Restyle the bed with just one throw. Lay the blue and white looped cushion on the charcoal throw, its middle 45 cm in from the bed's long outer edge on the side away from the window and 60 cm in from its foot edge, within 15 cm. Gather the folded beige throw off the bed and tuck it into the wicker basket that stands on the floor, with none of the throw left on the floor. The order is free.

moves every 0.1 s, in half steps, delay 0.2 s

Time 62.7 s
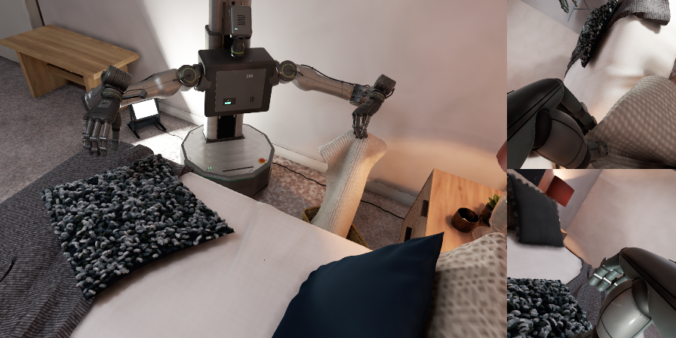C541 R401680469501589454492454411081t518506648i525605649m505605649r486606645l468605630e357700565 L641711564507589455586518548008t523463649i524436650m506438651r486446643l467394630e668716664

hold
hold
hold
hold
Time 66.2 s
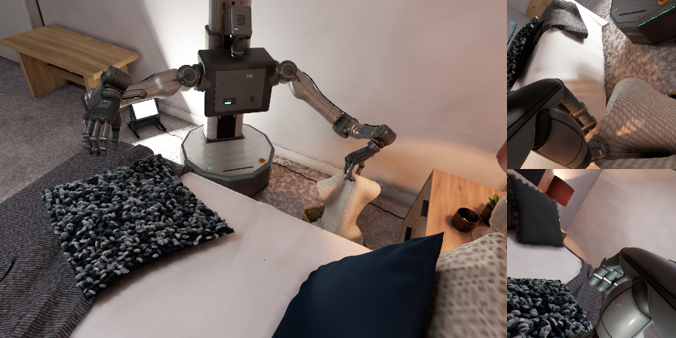C541 R401680469501589454492454411081t518506648i525605649m505605649r486606645l468605630e357699566 L645768552505594467600496503007t526463649i524436650m506439650r486446643l467394630e649748637

L489612492
L495610493
L499608496
L504606499
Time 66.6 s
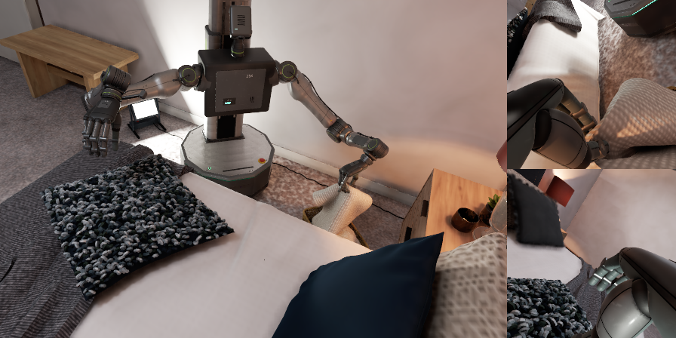C541 R401680469501589454492454411081t518506648i525605649m505605649r486606645l468605630e357699566 L642786551505594467600496504007t526463649i524436650m506439650r486446643l467394630e644758639

L508604499
L512602502
L514600502
L516598502
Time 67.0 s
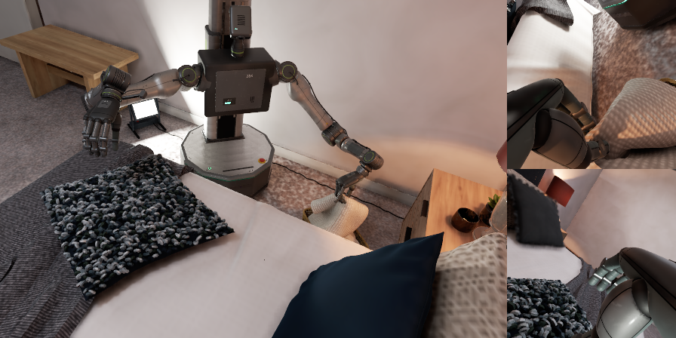C541 R401680469501589454492454411081t518506648i525605649m505605649r486606645l468605630e357699566 L643803550505594467600497504007t526463649i524436650m506439650r486446643l467394630e638765640

L516598502
L516596502
L516590502
R500498502 L514586502500500500500
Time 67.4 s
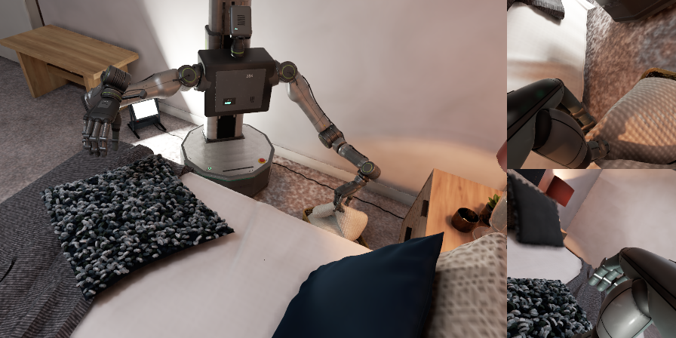C541 R401680469501589454492454411081t518506648i525605649m505605649r486606645l468605630e357699566 L646819550505594467600497504007t526463649i524436650m506439650r486446643l467394630e635768639

L514580502
L514578502
L512578502
L512578502498500498500
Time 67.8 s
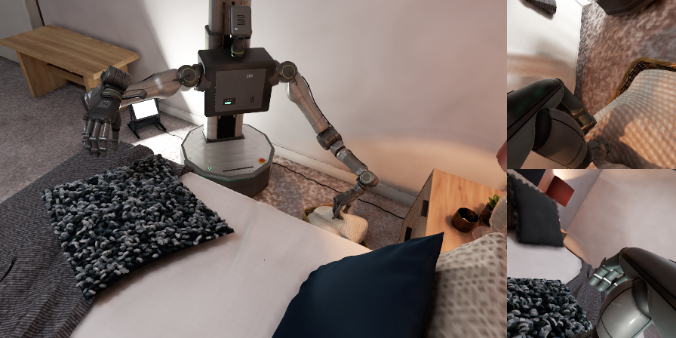C541 R401681469501589454492454411081t518506648i525605649m505605649r486606645l468605630e357700566 L648833550504594467600497504007t526463649i524436650m506439650r486446643l467394630e632769636

L512576502499498496500
L510570503499496494500
L507564505499496494500
L508550503
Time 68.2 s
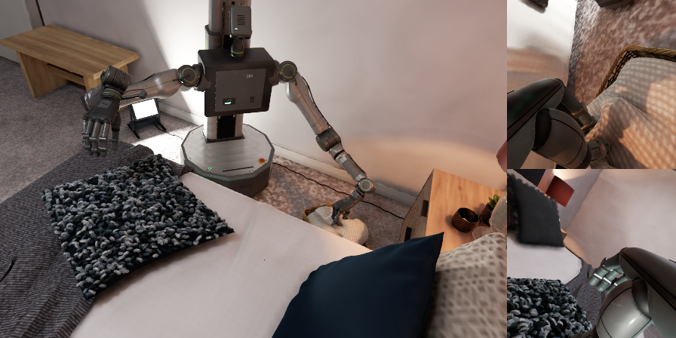C541 R401680469501589454492454411081t518506648i525605649m505605649r486606645l468605630e357700566 L650845550505594466600496504007t526463649i524436650m506439650r486446643l467394630e630768630

L508538503
R502498502 L506524503498500498500
hold
L502510502
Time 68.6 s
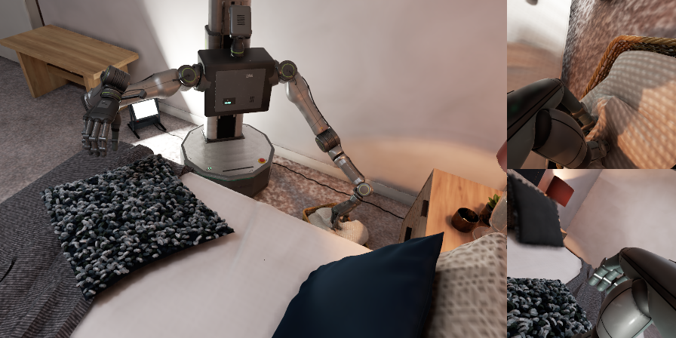C541 R401681469501589454492454411081t518506648i525605649m505605649r486606645l468605630e357700566 L651852550508594466600494506007t525462648i523435650m506439650r486446643l467394630e628766626

hold
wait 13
L495508503
L490508503500498498500
L477508503
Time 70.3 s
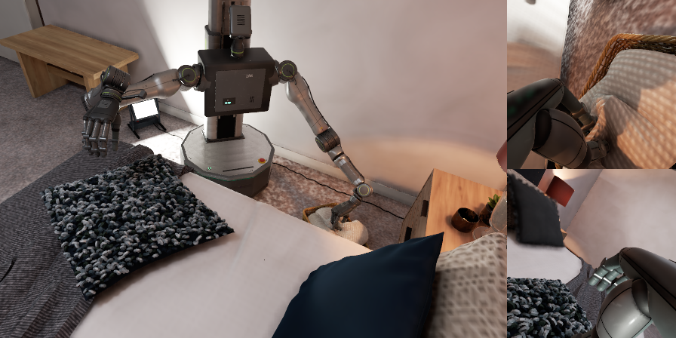C541 R401681469501589454492454411081t518506648i525605649m505605649r486606645l468605630e357700565 L651853550508593465600493505007t525462648i523435650m506439650r486446643l467394630e628766625

L465508501500500500500
L454510499500502502500
L446514498499502504500
L439520499501502506500
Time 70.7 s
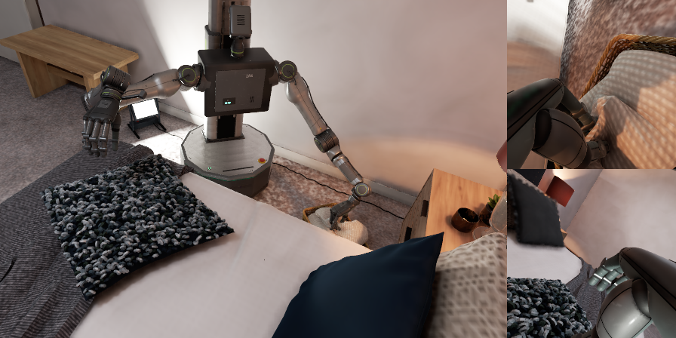C541 R401681469501589454492454411081t518506648i525605649m505605649r486606645l468605630e357700565 L649853550510593466599492506007t525463648i523436650m506439650r486446643l467394630e627770629

R502498502 L441524500
L445528500499500504500
L453530501
L462530500500500502500
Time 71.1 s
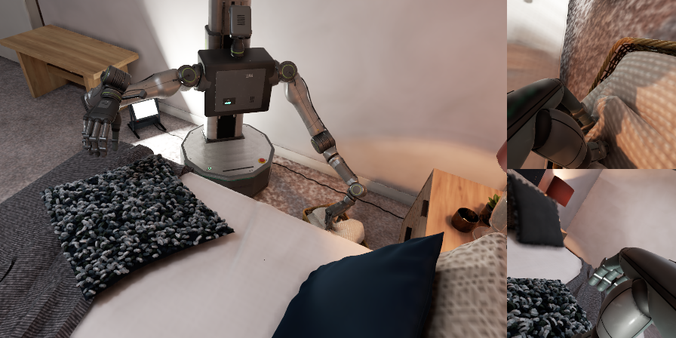C541 R401681469501589454492454411081t518506648i525605649m505605649r486606645l468605630e357700566 L643854550509594466600492506008t525464649i524436650m506439650r486446643l467394630e624774632

L467528501499500504500
L473524502499500504500
hold
hold
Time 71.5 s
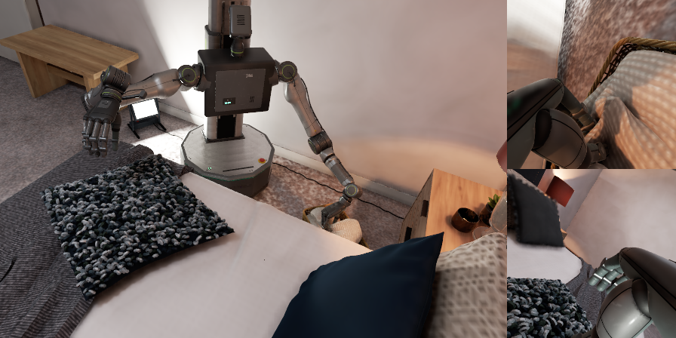C541 R401681469501589454492454411081t518506648i525605649m505605649r486606645l468605630e357700565 L639856550512593466599490506009t523466649i524438649m506440650r486446643l467394630e621778634

hold
L482518501
hold
hold
R502496500
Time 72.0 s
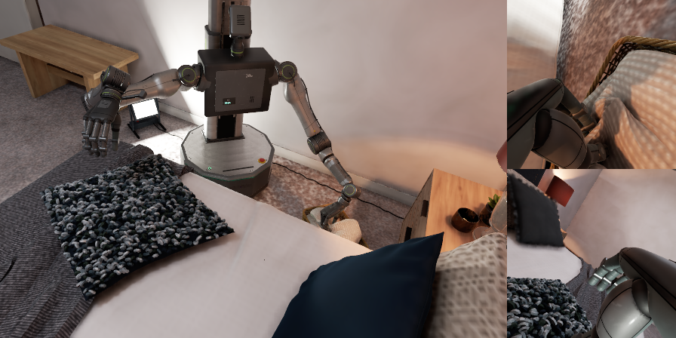C541 R401681469501589454492454411081t518506648i525605649m505605649r486606645l468605630e357700565 L638857550513593465599489507009t523467649i524438649m506441650r486446643l467394630e620779635

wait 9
L482516501499502506500t498466488i500513494m499506496r500496501
L482516501499500504500t496488496i501493500m498488500r498481504l500502500
L484514502t495513499i501470501m499467500r497465503l500501500
L486510502501502508500t496521499i501466500m500463500r498464502l501504500
L492506501t498522500i501469499m501469499r500478500l500501500
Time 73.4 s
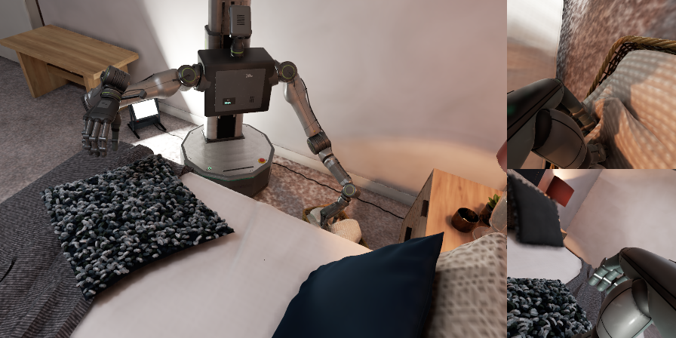C541 R401681469501589454492454411081t518506648i525605649m505605649r486606645l468605630e357700565 L638857550514593465599488507013t522467649i524435649m504438650r485440645l467395630e620779635

R502498502 L498504500t499522500i501471499m501477499r501489498l500501500
L498504500t499521500i501473499m501482499r502491498
L500502500t499519500i501474499r502486498
L498500500500500502500t499515500i501476499m500493500r502488498
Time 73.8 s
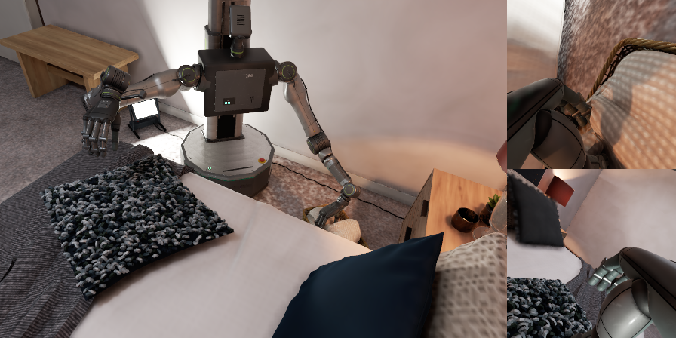C541 R401681469501589454492454411081t518506648i525605649m505605649r486606645l468605630e357700565 L637856550512593465599490507056t518481647i525412648m505401648r484408646l467397630e620779636

L500496500t500506501i500490501m499495501r500495500
L500484500t501490500i500509501m499502501r499505501l500504500
L502470502t501476499i500517501m499508501r499508501
L504450501499502504500t502465496i500521499m500510500
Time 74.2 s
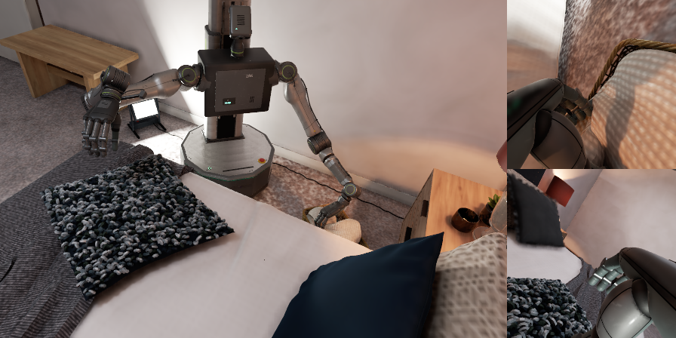C541 R401681469501589454492454411081t518506648i525605649m505605649r486606645l468605630e357700566 L638856550512593465599490507083t517495648i525396648m506392648r486396643l467398630e620779636

L506432503i500516499m500509500r500504500l500502500
L506414503499502506500t501482497i500511498m500508499r500506500l500505500
L506402503t500495500i500506500m500507500r500508500l500508500
L505396505t499502501m500506500r500510500l500510500
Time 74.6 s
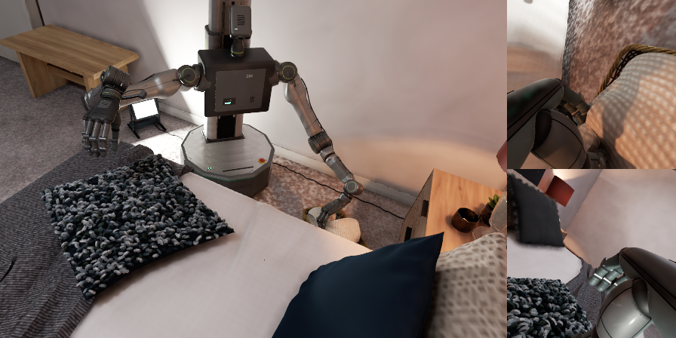C541 R401681469501589454492454411081t518506648i525605649m505605649r486606645l468605630e357700566 L638849550511593465599491507041t519468646i525416648m505402648r485404644l467402630e622779638

L507394507500500502500t499504502r500509500l500509500
L507394507499496504500t499504501m500503500r500508500l500507500
L507394507499492504500t499503501l501505500
L506392511499488504500t499507501i500492501m500503501r500495500l501495500
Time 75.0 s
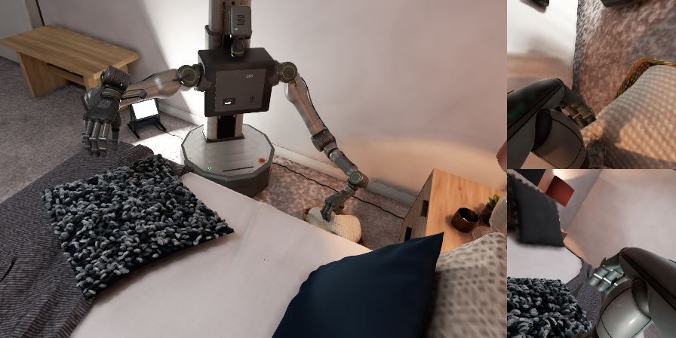C541 R401681469501589454492454411081t518506648i525605649m505605649r486606645l468605630e357699566 L639834551509593465600492506032t519466647i525422648m505410648r485416644l467414630e627777642

L508392515499484504500t500510501i500489501m500499501r500490500l500490500
L507388519499480506500t500512501i500487501m500494501r500488500l500488499
L509386523499478508500t500511500i500489500m500491500r500489500l500490499
L510384528501474510500t500511500i500490500m500490500r500490500l501494500
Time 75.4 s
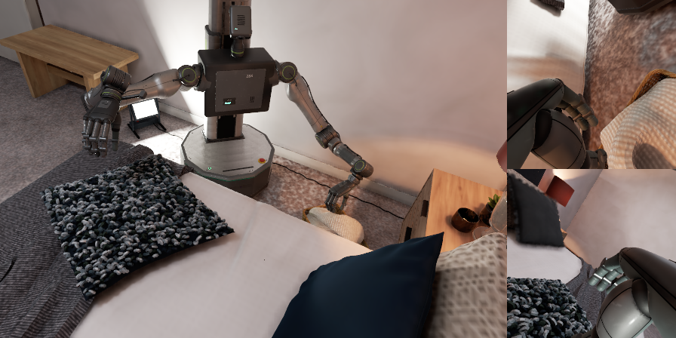C541 R401681469501589454492454411081t518506648i525605649m505605649r486606645l468605630e357699566 L640817552510593465599494512042t518474648i525415649m505413649r485414644l467411631e633774646

L510386530501474510500i500493500l501496500
L508396527501472510500l500497500
R502498502 L506406525500470512500l499496500
L505424523502468514500
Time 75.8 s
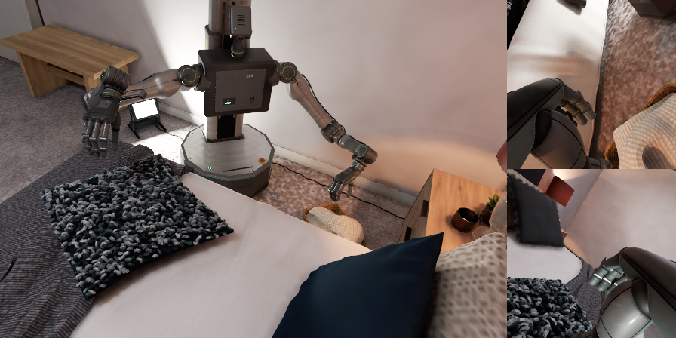C541 R401681469501589454492454411081t518506648i525605649m505605649r486606645l468605630e357699566 L642799556510594467597498525068t518487648i525402649m505401649r485401645l468401630e641768653

L503442521502468514500l500499500
L502464514503476510500
hold
hold
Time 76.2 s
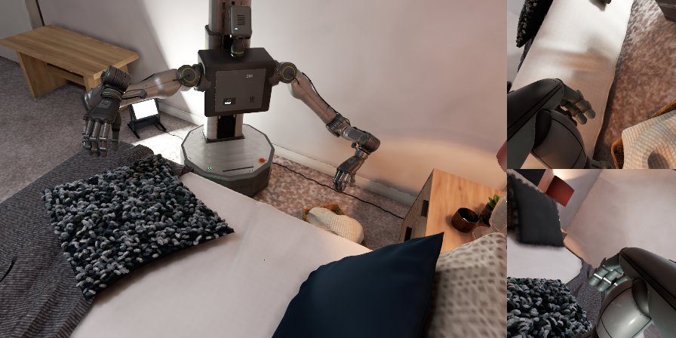C541 R401681469501589454492454411081t518506648i525605649m505605649r486606645l468605630e357700566 L643786560510595469591504541070t518489648i525400649m505401649r485400644l467397630e648762660

hold
hold
hold
hold
hold
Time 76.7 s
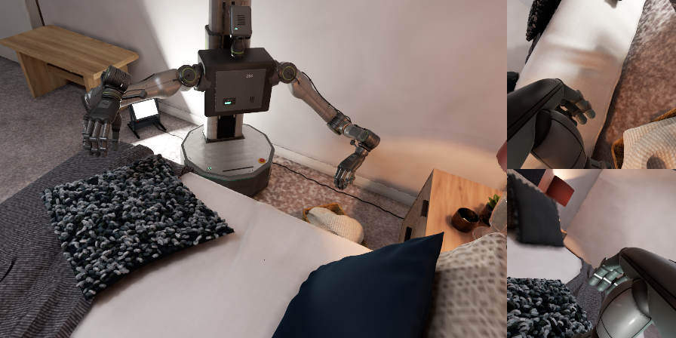C541 R401681469501589454492454411081t518506648i525605649m505605649r486606645l468605630e357700566 L643784561509595470588506547070t518489648i525400649m505401649r485400644l467398630e649761662

L502500500
hold
hold
hold
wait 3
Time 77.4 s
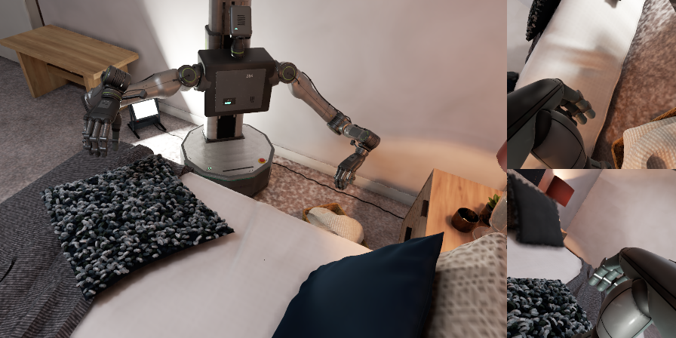C541 R401681469501589454492454411081t518506648i525605649m505605649r486606645l468605630e357700566 L643784561509595470588506546070t518489648i525400649m505401649r485400644l467398630e649761662

hold
hold
hold
hold
